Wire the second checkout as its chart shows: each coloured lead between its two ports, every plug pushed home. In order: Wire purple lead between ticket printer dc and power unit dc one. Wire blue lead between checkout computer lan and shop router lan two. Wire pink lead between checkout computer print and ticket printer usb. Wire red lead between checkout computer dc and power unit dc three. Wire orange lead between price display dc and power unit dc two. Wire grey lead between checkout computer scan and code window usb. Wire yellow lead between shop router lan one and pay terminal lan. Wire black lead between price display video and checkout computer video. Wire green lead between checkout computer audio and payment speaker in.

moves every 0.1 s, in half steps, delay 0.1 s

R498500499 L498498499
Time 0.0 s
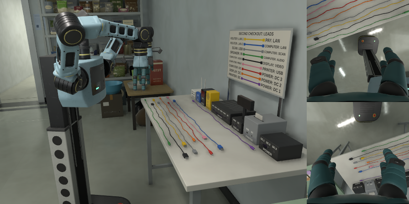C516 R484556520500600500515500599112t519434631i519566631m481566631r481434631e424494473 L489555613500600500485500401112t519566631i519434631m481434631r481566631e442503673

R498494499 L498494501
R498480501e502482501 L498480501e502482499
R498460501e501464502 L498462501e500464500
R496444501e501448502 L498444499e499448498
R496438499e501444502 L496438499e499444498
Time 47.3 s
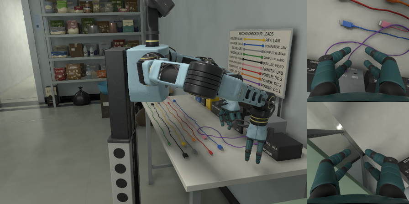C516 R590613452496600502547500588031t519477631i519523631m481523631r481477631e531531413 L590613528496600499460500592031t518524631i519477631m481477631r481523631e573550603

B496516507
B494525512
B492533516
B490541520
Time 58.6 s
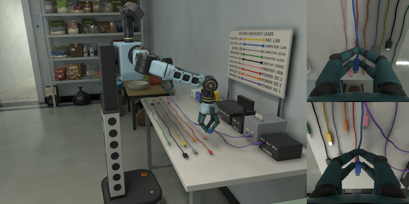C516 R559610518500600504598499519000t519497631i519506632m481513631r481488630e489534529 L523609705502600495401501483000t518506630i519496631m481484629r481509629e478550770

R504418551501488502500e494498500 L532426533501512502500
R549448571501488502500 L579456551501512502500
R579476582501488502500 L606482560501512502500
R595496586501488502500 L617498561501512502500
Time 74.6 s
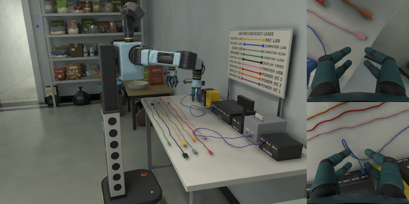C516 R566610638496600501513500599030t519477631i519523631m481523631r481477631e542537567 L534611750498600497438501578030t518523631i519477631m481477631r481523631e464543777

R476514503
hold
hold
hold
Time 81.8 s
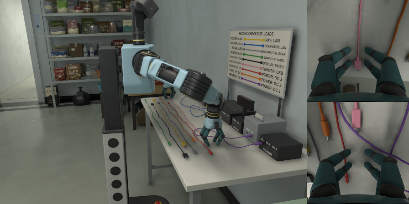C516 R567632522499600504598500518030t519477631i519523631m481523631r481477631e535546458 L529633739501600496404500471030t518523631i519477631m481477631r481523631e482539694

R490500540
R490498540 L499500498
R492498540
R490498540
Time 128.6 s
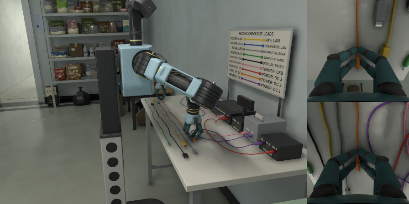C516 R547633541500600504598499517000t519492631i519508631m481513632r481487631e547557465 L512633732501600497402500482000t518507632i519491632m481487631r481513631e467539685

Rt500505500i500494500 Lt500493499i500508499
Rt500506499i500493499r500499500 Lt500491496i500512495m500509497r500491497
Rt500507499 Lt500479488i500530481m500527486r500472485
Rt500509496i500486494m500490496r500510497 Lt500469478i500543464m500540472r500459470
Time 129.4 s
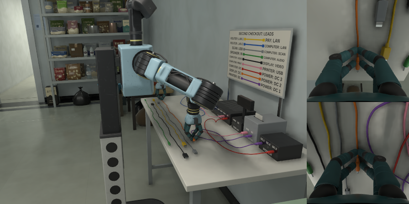C516 R547633541500600505598499517000t519495632i519505632m481511631r481489630e547557465 L512633732501600496402500482000t518503631i519494632m481489630r481510630e468539685

Rt500531477
hold
hold
R496482499 L497484497
R494456500e508478498 L496462495
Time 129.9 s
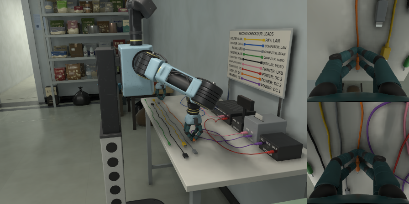C516 R547633541500600505598500517000t519496631i519505632m481510631r481489630e547557465 L512633732501600496402500482000t518503631i519494632m481489630r481510630e467539685

R495420504 L496428493
R492394502 L495404491
R493374504 L495386489
R496366501499496502500 L496378487
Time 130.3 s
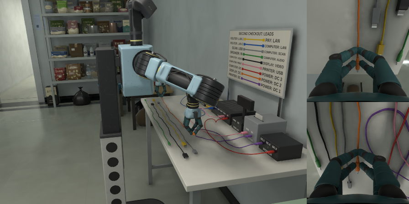C516 R546623542500600505599500517000t519496631i519505632m481510631r481489630e548552464 L512624731501600496402500482000t518503631i519494632m481489630r481510630e463534684

R519374493499492502500 L502378479498502501500
R548390480498486501500 L515386465498504501500
R584426466500484500500e491454475 L536410444
R608460455500482500500e487468477 L556436424498504501500
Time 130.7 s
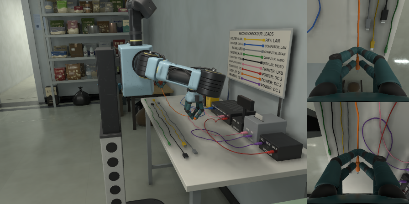C516 R549602541499600505598500521000t519496630i519505632m481510631r481489630e549544462 L512605728501600496401500483000t518503631i519494632m481489630r481510630e456526683

R623486449500482500500e488478480 L573468411498504501500
R629498448500480500500 L581488405498506501500
R631504447499480498500 L583502404498506501500
R630504445499482498500 L583504404
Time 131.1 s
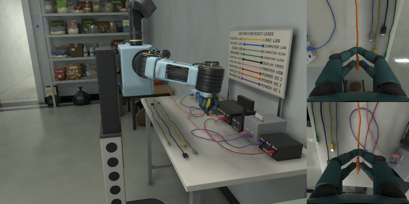C516 R568597534498600504595501531000t519496630i519505632m481510631r481489630e547539458 L523597715500600496401500485000t518503631i519494632m481489630r481510630e456525683

R629506443499482498500 L583506402498504499500
R622506445499482498500 L578504408499504498500
R587504461 L556502432
hold
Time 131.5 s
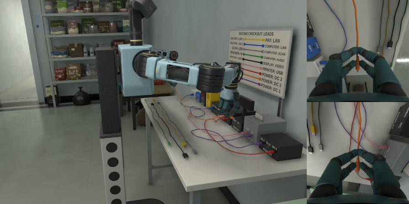C516 R590598525497600504591501541000t519496630i519505632m481510631r481489630e548539460 L537598700500600496401500488000t518503631i519494632m481489630r481510630e463531684

hold
L497498497
hold
L498500499498502501500
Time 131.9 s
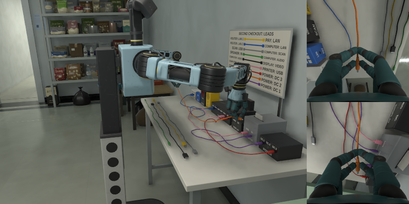C516 R595598523497600504590501544000t519496630i519505632m481510631r481489630e549540461 L541598695501600496401500488000t518503631i519494632m481489630r481510630e465533685

hold
hold
hold
R497500497
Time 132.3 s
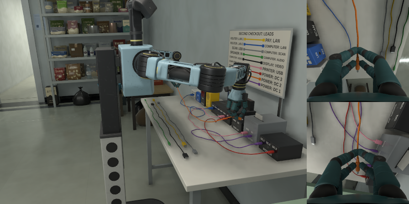C516 R596598523498600504590500544000t519496630i519505632m481510631r481489630e549540461 L541599695500600495401500489000t518503631i519494632m481489630r481510630e466533685

hold
L495498497
hold
hold
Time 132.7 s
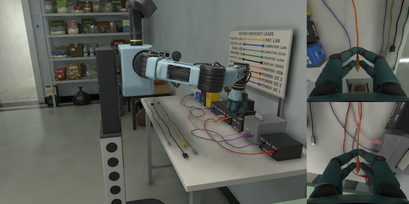C516 R595598523498600504590500544000t519496630i519505632m481510631r481489630e548540461 L541598695500600495401500489000t518503631i519494632m481489630r481510630e465533685

L498498499
hold
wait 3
B501496496
B505484486
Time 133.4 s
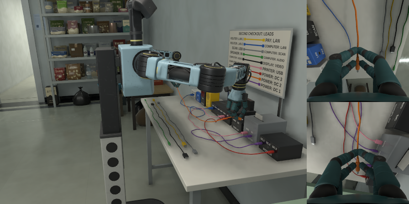C516 R595598523498600504590500544000t519496630i519505632m481510631r481489630e548540461 L540598695500600495401500489000t518503631i519494632m481489630r481510630e465533685

B509470474
B511462467
B510465469
L498496494502500499500 B506478480
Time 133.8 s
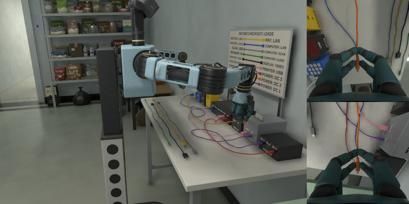C516 R598598506498600504593500538000t519496630i519505632m481510631r481489630e547540446 L554599681500600495400500495000t518503631i519494632m481489630r481510630e478533675

hold
hold
hold
hold
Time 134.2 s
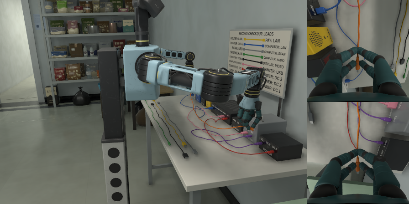C516 R598598495498600504594500535000t519496630i519505632m481510631r481489630e546539438 L560598672500600496400500499000t518503631i519494632m481489630r481510630e484532669

hold
hold
hold
hold
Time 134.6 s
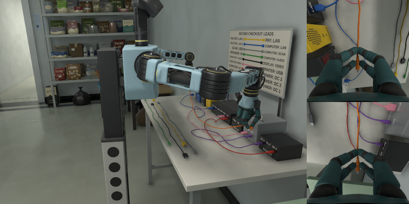C516 R599599495498600504594500535000t519496630i519505632m481510631r481489630e546540438 L561598672500600496400500499000t518503631i519494632m481489630r481510630e485533669

hold
hold
hold
hold
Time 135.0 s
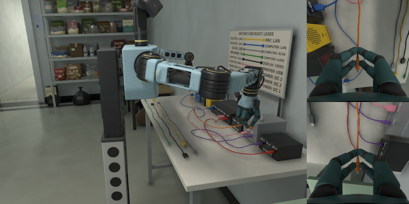C516 R598598496498600504594500535000t519496630i519505632m481510631r481489630e546540438 L560599673500600495400500499000t518503631i519494632m481489630r481510630e484532669

hold
Li500544459
hold
hold
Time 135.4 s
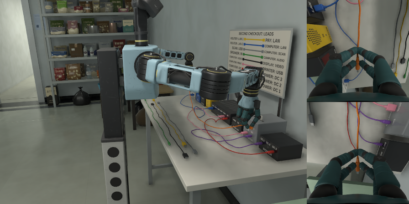C516 R598598495498600504594500535000t519496630i519505632m481510631r481489630e546540438 L561598672500600495400500499000t518503631i519494632m481489630r481510630e485532669

hold
R499506498500488500500 L518518460
R499514498500474500500 L537536423
R499520496500466500500 L552550390
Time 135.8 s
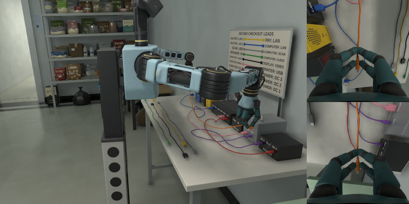C516 R598599495498600504593500536000t519496630i519505632m481510631r481489630e546540438 L561599672500600495400500499000t518503631i519494632m481489630r481510630e485533669

R501524496500462500500 L556550381500502500500
R501524496502462499500 L549542378499512498500
R499522496501460498500 L539532379499524498500
R499522496499460498500 L529522380499536498500
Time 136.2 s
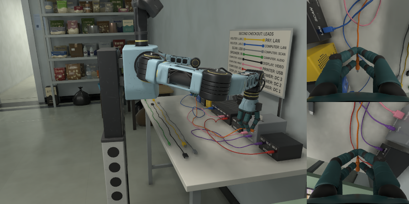C516 R599602495497600504584500554000t519496630i519505632m481510631r481489630e546541439 L570607653499600496400499501000t518503631i519494632m481489630r481510630e495542668

R499522496499462498500 L522514380499544498500
R499522496500462500500 L519508381500548500500
R500522494500462500500 L517504381499550498500
R500522494500462500500 L515502382499550498500e563530466
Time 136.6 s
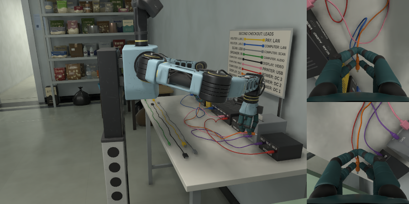C516 R599606495497600503570500572000t519496630i519505632m481510631r481489630e546543440 L575611633499600496403500523000t518503631i519494632m481489630r481510630e504549664

R500522494500462500500 L515502382499548498500
R501522496500462500500 L515502382498548501500
R501522496500460500500 L515502384498548501500
R501522496500460500500 L515502384500550500500
